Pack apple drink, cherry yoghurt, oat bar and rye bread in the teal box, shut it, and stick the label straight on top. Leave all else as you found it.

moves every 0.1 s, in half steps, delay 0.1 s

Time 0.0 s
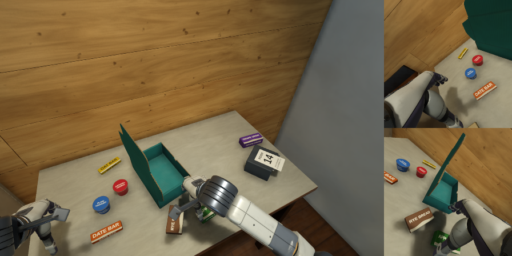C541 R502650328500600500456500590096t515488623i521606624m504606625r487607622l472604602e578645279 L409636301500600500544500410096t515512623i521394624m504394625r487393622l472396602e343593247

hold
L505482492500506500500
L511456479500516500500
L516432467500528500500
L517424461500536500500
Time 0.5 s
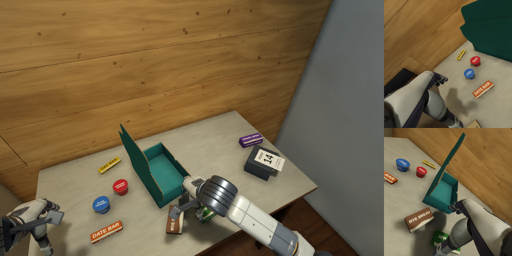C541 R502650328500600500456500590096t515488623i521606624m504606625r487607622l472604602e578645279 L411628298500600500535500406096t515512623i521394624m504394625r487393622l472396602e342590245

L516422463500540500500
L517424466500542500500
L518426464500542500500
L519422462500540500500
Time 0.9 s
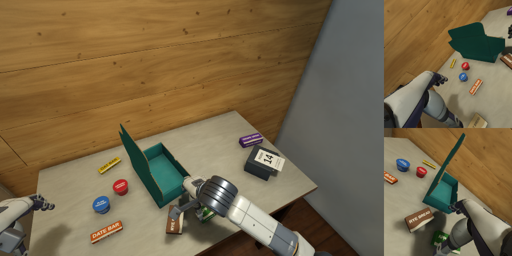C541 R502650328500600500456500590096t515488623i521606624m504606625r487607622l472604602e578645279 L414614291500600500510500400096t515512623i521394624m504394625r487393622l472396602e340586240

L518424464498536499500e498474480
L517432468498530499500
L511452479500518500500
L505478489500508500500
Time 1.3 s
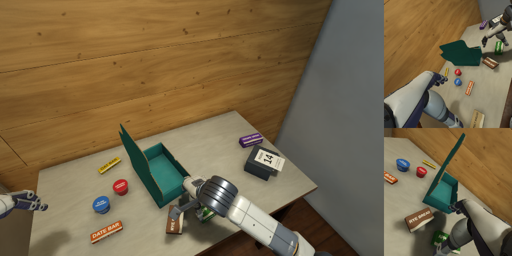C541 R502650328500600500456500590096t515488623i521606624m504606625r487607622l472604602e578645279 L418600284500600500486500401096t515512623i521394624m504394625r487393622l472396602e339581236

hold
hold
hold
B500498500
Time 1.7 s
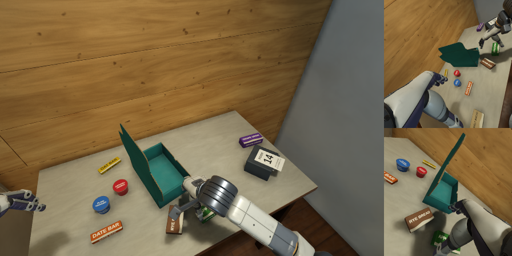C541 R502650328500600500456500590096t515488623i521606624m504606625r487607622l472604602e578645279 L418598283500600500484500401096t515512623i521394624m504394625r487393622l472396602e340580236

B500492500
B500483500
B500474500
B500466500
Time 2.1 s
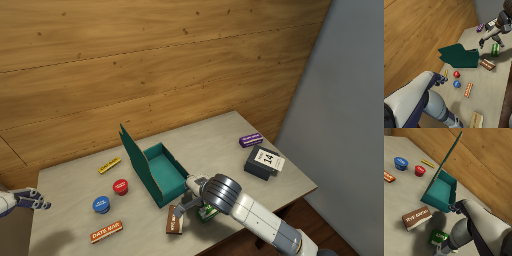C541 R506650330500600500456500590096t515488623i521606624m504606625r487607622l472604602e581645280 L421598285500600500484500401096t515512623i521394624m504394625r487393622l472396602e342580237

L505500503 B500459499
B500452499
B500446500
B500441500
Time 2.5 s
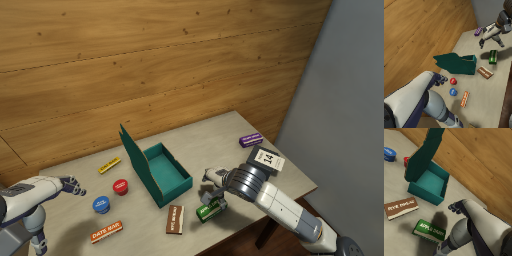C541 R523650338500600500456500590096t515488623i521606624m504606625r487607622l472604602e596645287 L438598294500600500484500401096t515512623i521394624m504394625r487393622l472396602e358580245

B500436500
B500433499
B500431499
B500429499
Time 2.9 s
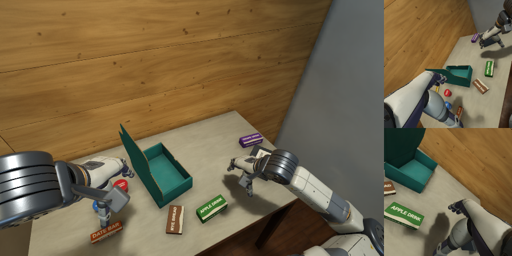C541 R548650351500600500456500590096t515488623i521606624m504606625r487607622l472604602e621645299 L464598306500600500484500401096t515512623i521394624m504394625r487393622l472396602e382580257

B500429500
B500430500
B500432500
B500433499
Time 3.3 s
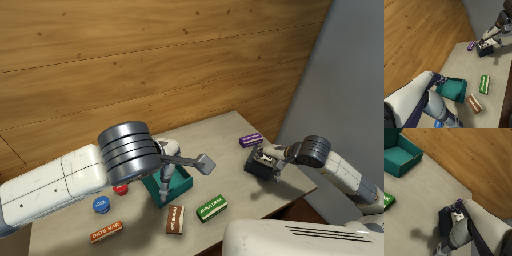C541 R579650366500600500456500590096t515488623i521606624m504606625r487607622l472604602e655645316 L495598321500600500484500401096t515512623i521394624m504394625r487393622l472396602e416580274

B500438499
B500442500
B500448500
B500453500
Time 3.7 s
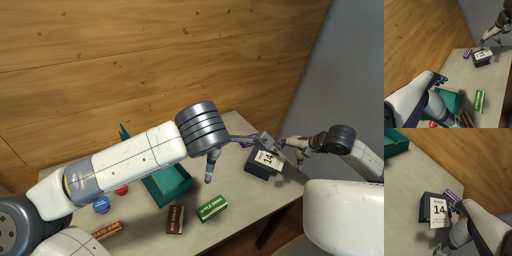C541 R600651376500600500456500590096t515488623i521606624m504606625r487607622l472604602e673645324 L516598331500600500484500401096t515512623i521394624m504394625r487393622l472396602e434580283

B500461500
B500468500
B500477499
B500485499
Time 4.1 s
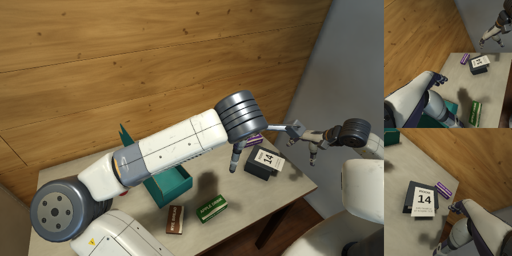C541 R615651383500600500457500590096t515488623i521606624m504606625r487607622l472604602e689645332 L530598338500600500484500401096t515512623i521394624m504394625r487393622l472396602e450580290

B500493500
hold
hold
hold
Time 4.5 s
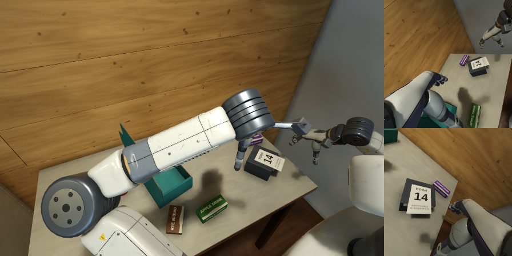C541 R617650384500600500457500590096t515488623i521606624m504606625r487607622l472604602e692645333 L532598339500600500484500401096t515512623i521394624m504394625r487393622l472396602e454580292

hold
hold
L500480500
L498458499
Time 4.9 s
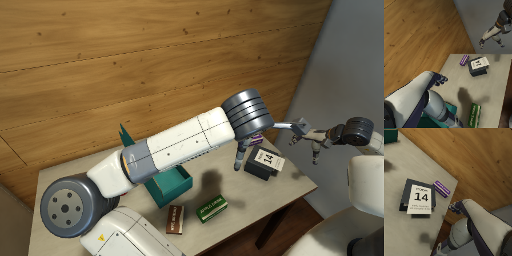C541 R617651384500600500457500590096t515488623i521606624m504606625r487607622l472604602e693645333 L532597339500600500484500401096t515512623i521394624m504394625r487393622l472396602e454580292

L501438498
L503432499
L502438501
L500452500
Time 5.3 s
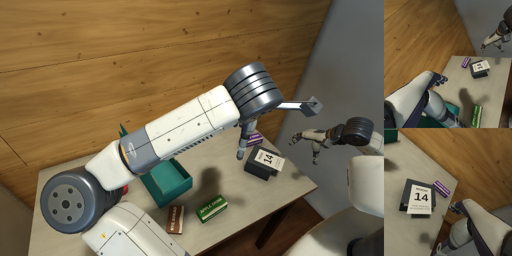C541 R617650384500600500457500590096t515488623i521606624m504606625r487607622l472604602e693645333 L533585339500600500484500401096t515512623i521394624m504394625r487393622l472396602e456575292

L498474499
L498490499
hold
hold
hold
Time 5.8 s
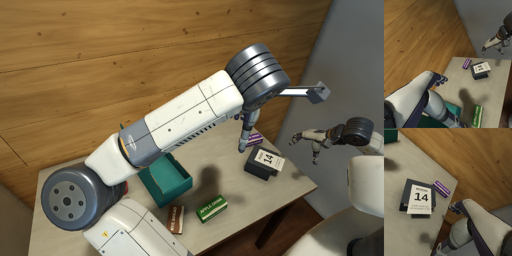C541 R617650384500600500457500590096t515488623i521606624m504606625r487607622l472604602e693645333 L532581339500600500484500401096t515512623i521394624m504394625r487393622l472396602e458572292

R498500499499500502500
R492502497498498503500
R483502494495496508500
R473502490492496514500
R463502487489494517500
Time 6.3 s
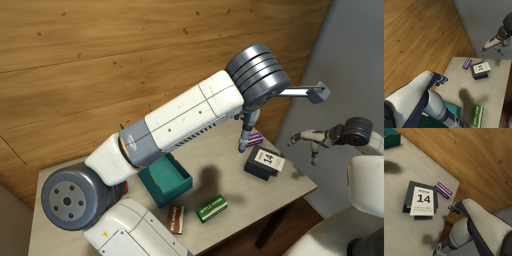C541 R614651383496600497455501589096t515488623i521606624m504606625r487607622l472604602e692646334 L532581339500600500484500401096t515512623i521394624m504394625r487393622l472396602e458572292

R454502483485492521500
R445500478479490527500e496498510
R438496471476490532500e494500510
R434490466472492534500e493504512
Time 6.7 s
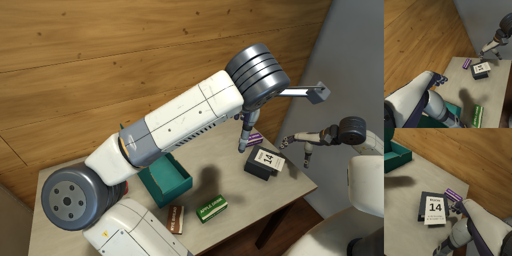C541 R602651377478596482449504586096t515488623i521606624m504606625r487607622l472604602e691646336 L532581339500600500484500401096t515512623i521394624m504394625r487393622l472396602e458572292

R428482460467492538500e489506514
R425474458462492542500e488506516
R424466455455492545500e488506516
R427456455448494546500e487506518
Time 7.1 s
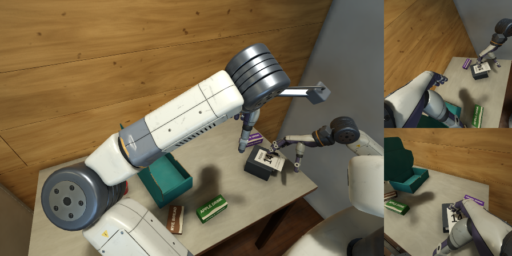C541 R586645368454578457442511581096t515488623i521606624m504606625r487607622l472604602e689647340 L532581339500600500484500401096t515512623i521394624m504394625r487393622l472396602e458572292

R429444456443494547500e486504519
R432432462434496549500e482504522
R436420470428500547500e484504523
R445412482420502545500e484502523
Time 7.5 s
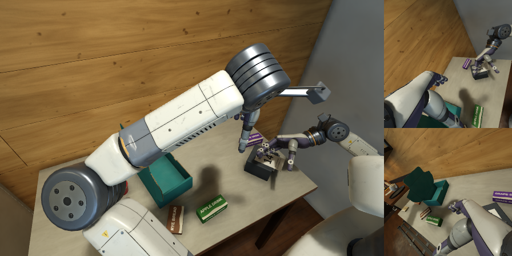C541 R573632359439540432435522572096t515488623i521606624m504606625r487607622l472604602e686647343 L532581339500600500484500401096t515512623i521394624m504394625r487393622l472396602e458572292

R452410498415504542500e482500524
R458408519407504539500e482498524
R463416541402506536500e482496524
R467426562397508530500e481492526
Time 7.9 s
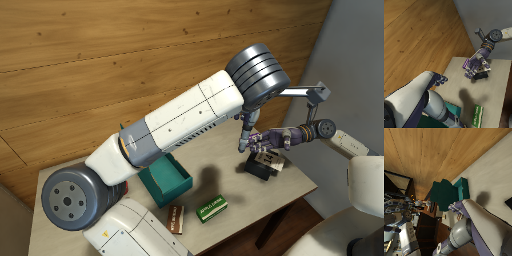C541 R563611360434477428427542553096t515488623i521606624m504606625r487607622l472604602e682647348 L532581339500600500484500401096t515512623i521394624m504394625r487393622l472396602e458572292

R468442582393510525500e481492526
R470460601389512520500e480490528
R470486613387514515500e480488528
R471512623387516512500e478488528
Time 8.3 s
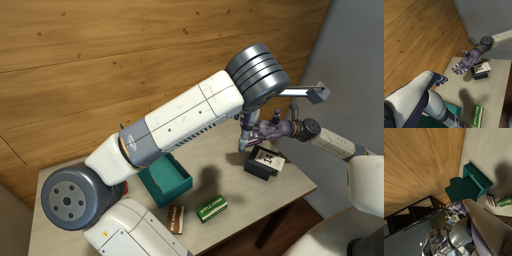C541 R556598379439425473421558519096t515488623i521606624m504606625r487607622l472604602e678645354 L532581339500600500484500401096t515512623i521394624m504394625r487393622l472396602e458572292

R470536625390516507500e475488529
R467554618394518505500e471488531
R462566606400518502500
R457578589408516497500
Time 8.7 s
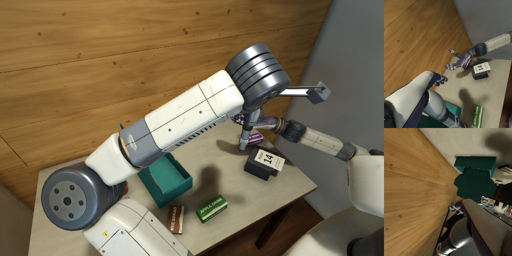C541 R550606407444428540418554484096t515488623i521606624m504606625r487607622l472604602e673643360 L532581339500600500484500401096t515512623i521394624m504394625r487393622l472396602e458572292

R450580573413514493500e452490539
R444578552420510488500e447486540
R436576531425506484500e439484542
R434572511430504480500e437480541
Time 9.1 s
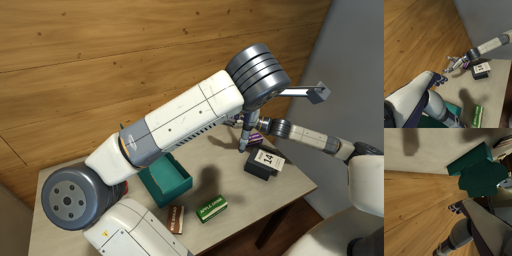C541 R538626423446473580419541459096t515488623i521606624m504606625r487607622l472604602e660640370 L532581339500600500484500401096t515512623i521394624m504394625r487393622l472396602e458572292

R432570496434500478500e434478539
R435564483436496474500
R441560473437496473500
R452554463438496471500e434462530
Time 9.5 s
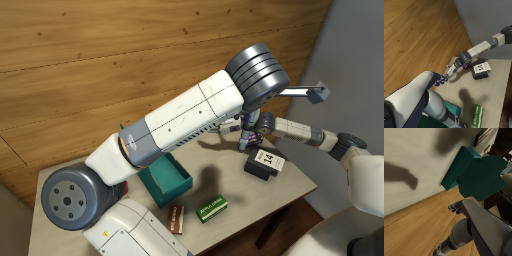C541 R526640421445515582425533443096t515488623i521606624m504606625r487607622l472604602e649636376 L532581339500600500484500401096t515512623i521394624m504394625r487393622l472396602e458572292

R463548458437498468500e436458527
R474538455440498468500e439454523
R482530453441500466500e442456518
R489520453443502467500e447456514
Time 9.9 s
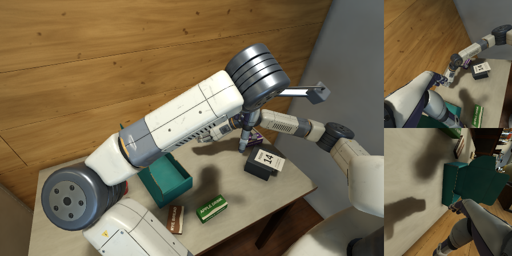C541 R519651412452559565432522430096t515488623i521606624m504606625r487607622l472604602e637628381 L532581339500600500484500401096t515512623i521394624m504394625r487393622l472396602e458572292

R496508453447504467500e450454512
R502498454451504469500e453458508
R505490458455504470500e457462504
R506484459459504472500e460458504
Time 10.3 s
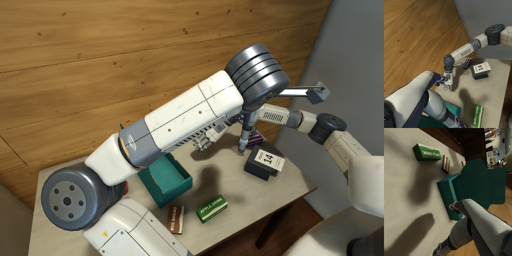C541 R519654401470587539434511426096t515488623i521606624m504606625r487607622l472604602e626619384 L532581339500600500484500401096t515512623i521394624m504394625r487393622l472396602e458572292

R507480462464504475500e466462502
R507474466469504478500e469466500 Le500504500
R506470471472502480500e472468499 Le498500499
R507472474476502482500e475472499
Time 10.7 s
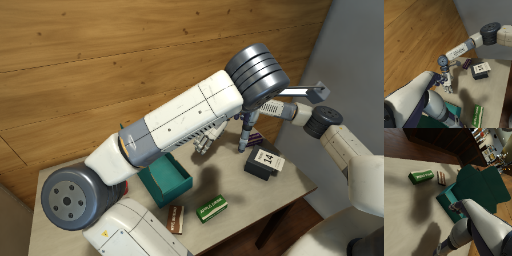C541 R521650393487598516433504426096t515488623i521606624m504606625r487607622l472604602e619611384 L532581339500600500484500401096t515512623i521394624m504394625r487393622l472396602e458572292

R506474478481502486500e479476499
R506480483484502488500e485478498
R503484488487502490500
R503486492493500493500
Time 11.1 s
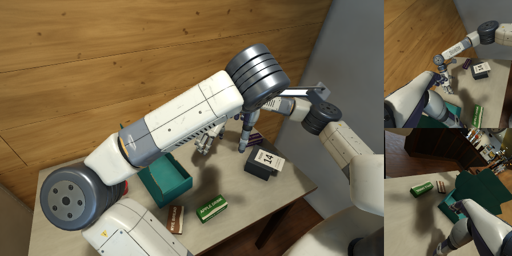C541 R523645388497600503433500426096t515488623i521606624m504606625r487607622l472604602e615606384 L532581339500600500484500401096t515512623i521394624m504394625r487393622l472396602e458572292

R500490496495500497500
hold
hold
hold
R472504488t500510501i500490501m500489500r500489500l500492504
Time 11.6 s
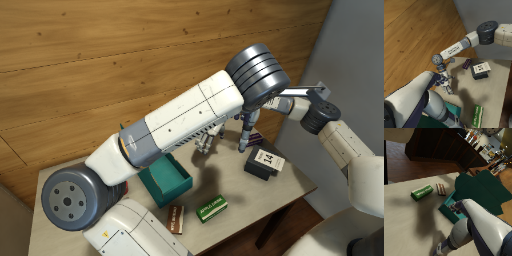C541 R523643387500600500433500426096t515488623i521606624m504606625r487607622l472604602e614605384 L532581339500600500484500401096t515512623i521394624m504394625r487393622l472396602e458572292

R443508474t500512501i500488501m500488500r500488500l500491505
R415512462501500498500t500513501i500487501m500488500r500489500e424496486
R404514457t500512500i500489500m500488500r500489500l501493503e408496481
R400522452t500513500i500488500m500488500r500488500l501491503e410504475
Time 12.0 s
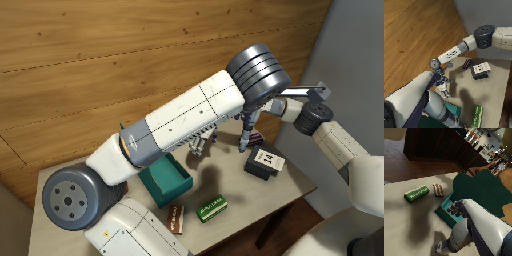C541 R514645383500600500432500426080t515499624i521594625m504595625r488595622l472596606e605605382 L532581339500600500484500401096t515512623i521394624m504394625r487393622l472396602e458572292

R411530454t500512500i500490500m500488500r500488500l500490502e420514474
R440542468t500512500i500489500m500488500r500488500l500486501e446520481
R465546481t500502500i500499500m500499500r500494500l500492500e470522488
R486534492t501512498i500493499m500497499r500494500l500494500
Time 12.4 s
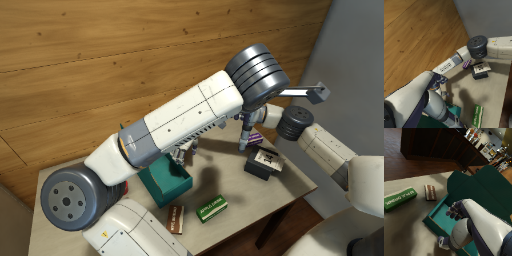C541 R496650374501600500433501426052t515514624i521580626m504580625r488581622l473584609e588607377 L532581339500600500484500401096t515512623i521394624m504394625r487393622l472396602e458572292

R495514497t500502500i500496500m500496500r500496500l500497500
Rt500503500i500495500m500495500
Rt499499501m500496500
Rt500512498i500494499
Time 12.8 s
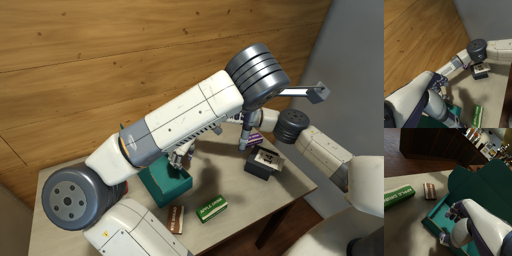C541 R494655373500600500432500426041t515519624i521574626m504575625r488575622l473577609e587609376 L532581339500600500484500401096t515512623i521394624m504394625r487393622l472396602e458572292

R502512501t500504500i500495500m500495500r500495500l500496500
R502532501t500504500
R502550501m500495500l500496500
R502556501t501507499i500496499m500499500l500497500
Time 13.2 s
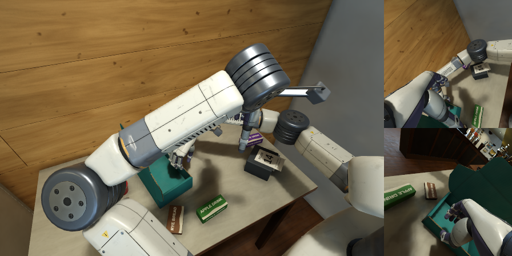C541 R494658373500600500432500426030t515525624i521569625m504571625r488571622l473574609e587611377 L532581339500600500484500401096t515512623i521394624m504394625r487393622l472396602e458572292

R500552500t500503500i500495500m500496500r500495500l500496500
R500544500t500503500i500495500m500495500r500495500l500495500e498516499
R500528500t499501501r500494500l500495500
R500514500t500502500i500497500m500495500r500496500l500495500 L500500500
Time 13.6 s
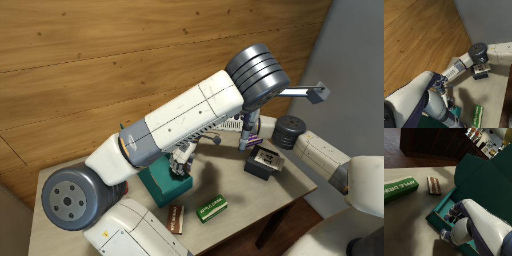C541 R494668373500600500432500426022t515529624i521565625m504567625r488566622l473570609e587617376 L532581339500600500484500401096t515512623i521394624m504394625r487393622l472396602e458572292

Rt500501500i500499500m500499500
Rt501512496i500492498m500497499
Rt500503500i500495500m500496500r500495500l500495500
Rr500495500l500495500
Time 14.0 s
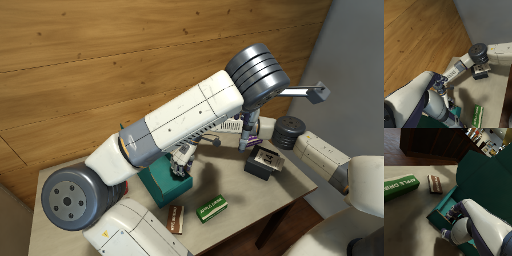C541 R494670373500600500432500426011t516535623i521559625m504563625r488562622l473565609e587617376 L532581339500600500484500401096t515512623i521394624m504394625r487393622l472396602e458572292

Rt499498502i500498501m500496501r500494500l500495500
Rt500501501i500496500m500495500r500494500l500494500
Rt500503500i500495500m500495500r500494500l500495500
Rt500505500i500500499m500494500r500495500l500494500
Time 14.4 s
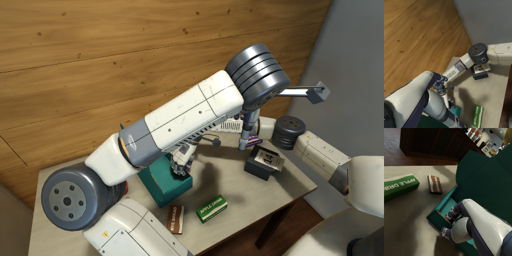C541 R494670373500600500432500426007t515535624i521556626m504557625r488555622l473558610e587617376 L532581339500600500484500401096t515512623i521394624m504394625r487393622l472396602e458572292

Rt500505500i500502500m500495500
Rt500504500m500496500
Rt500506498i500496499m500499499r500498500l500497500
Rt502518492i499488496m500496497
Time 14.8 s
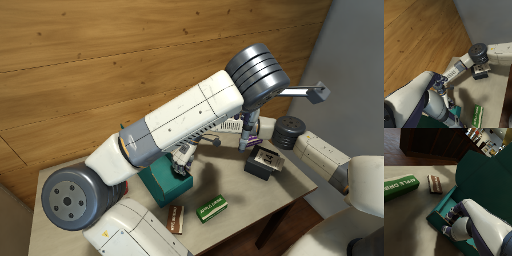C541 R494670373500600500432500426001t515538625i521557625m504552626r488551622l473553609e587617376 L532581339500600500484500401096t515512623i521394624m504394625r487393622l472396602e458572292

R500500500t504528486i499483493m501492495
Rt504529485i499484493m501491495
Ri499483492m501490495r501494497
Rt503528486
R502500497500504500500
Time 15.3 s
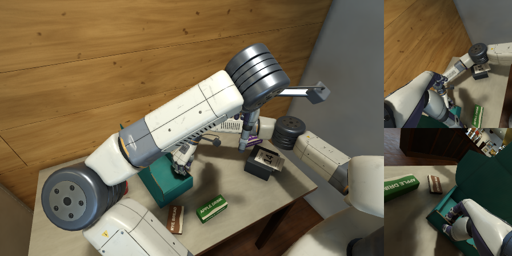C541 R494670373500600500432500426000t516541623i522554625m505552625r487550622l473551610e587617376 L532581339500600500484500401096t515512623i521394624m504394625r487393622l472396602e458572292

R506500494500508500500
R509500489500516500500
R511500486500524500500
R514500481500532500500
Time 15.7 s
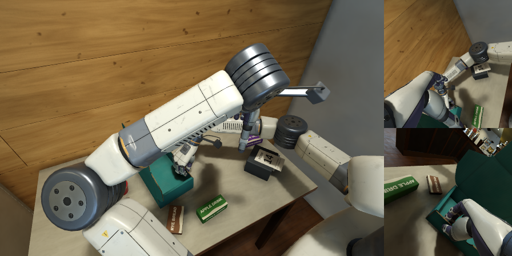C541 R495670371500600500427500432000t517541623i523554625m505552625r488549622l473551610e592616379 L532581339500600500484500401096t515512623i521394624m504394625r487393622l472396602e458572292

R515500479500536500500
R515498476500538500500
R514498478500540500500e536464510
R512500477500542500500e525452506
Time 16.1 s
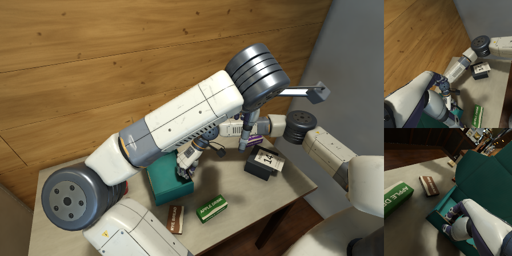C541 R498670367500600500412500452000t517541623i523554625m505552625r488549622l473551610e600611381 L532581339500600500484500401096t515512623i521394624m504394625r487393622l472396602e458572292

R509500477500542500500
R506500478500542500500
R505498480499542502500
R503500480500542500500
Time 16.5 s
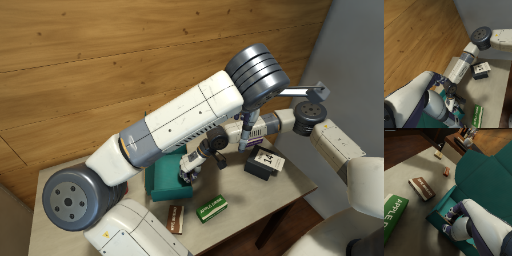C541 R500670363500600500403500476000t517541623i523554625m505552625r488549622l473551610e602603381 L532581339500600500484500401096t515512623i521394624m504394625r487393622l472396602e459572292

R502500482500542500500
R498500485500542500500
R497500486498542499500
R496500488498542499500t501528485r501494497
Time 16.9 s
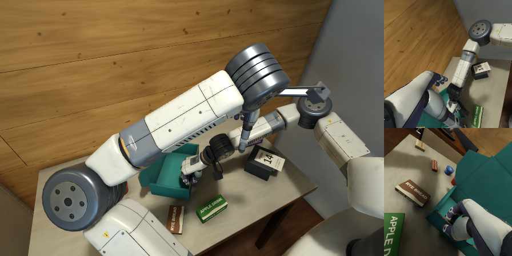C541 R501670360500600501400500505000t517541623i523554625m505552625r488549622l473551610e600595380 L532581339500600500484500401096t515512623i521394624m504394625r487393622l472396602e459572292

R495498492500542500500
R494500494500542500500
R492500497500542500500e471492489
R490500496500542500500
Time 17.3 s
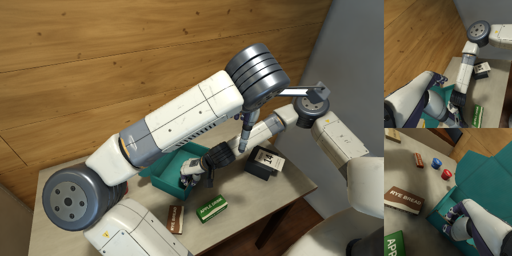C541 R499670358500600500407500537000t517541623i523554625m505552625r487549622l473551610e595593377 L532581339500600500484500401096t515512623i521394624m504394625r487393622l472396602e459572292

R490500501500540500500
R491502504500542500500
R490500508500542500500
R491498511500540500500
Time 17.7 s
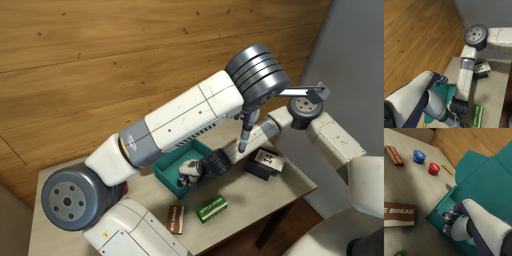C541 R498670358500600500420500559000t517541623i523554625m505552625r487549621l473551610e590593376 L532581339500600500484500401096t515512623i521394624m504394625r487393622l472396602e458572292

R491500511500536500500
R494500510501532498500e472494485
R494500510501526498500
R495500508500518500500
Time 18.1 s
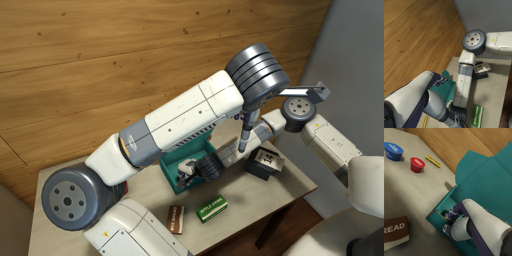C541 R496670360500600500438500578000t517541623i523554625m505551625r487549621l473551610e584593373 L532581339500600500484500401096t515512623i521394624m504394625r487393622l472396602e458572292

R499500506500510500500
R501500503500506500500
hold
hold
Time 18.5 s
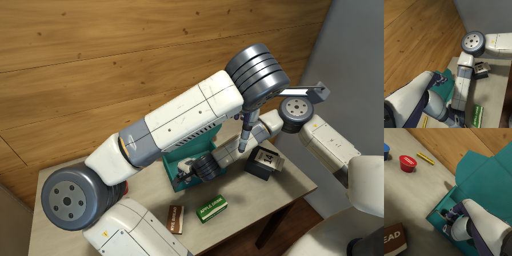C541 R495670361500600500445500584000t517541623i523554625m505551625r487549621l473551610e582593372 L532581339500600500484500401096t515512623i521394624m504394625r487393622l472396602e458572292

hold
Rt500515495i498491497m500496498r501497498
Rt500499500i500499500m500499500r500499500
Rt500498500i500502500m500502500r500502500l500502500
